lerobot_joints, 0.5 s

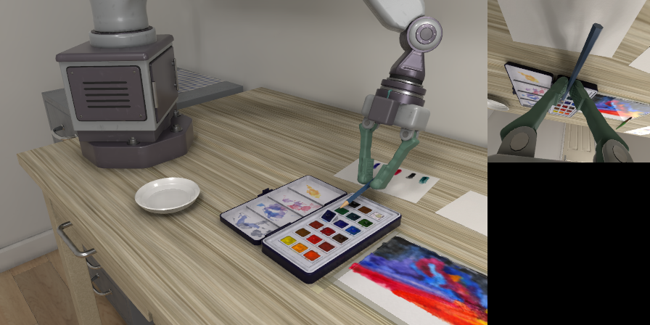R joints 19 74 64 -23 54 -49, 441 -222 792, -26 -25 -93, 71 -71 -1, 6. Camera 295 -799 1098, -8 90 -43, 100 8 -3
{"j1.pos": 18.7, "j2.pos": 74.2, "j3.pos": 63.7, "j4.pos": -22.9, "j5.pos": 54.5, "j6.pos": -48.5, "grip.pos": 6}

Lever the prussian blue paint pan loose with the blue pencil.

{"j1.pos": 12.0, "j2.pos": 87.0, "j3.pos": 44.4, "j4.pos": -33.9, "j5.pos": 70.5, "j6.pos": -46.0, "grip.pos": 0}
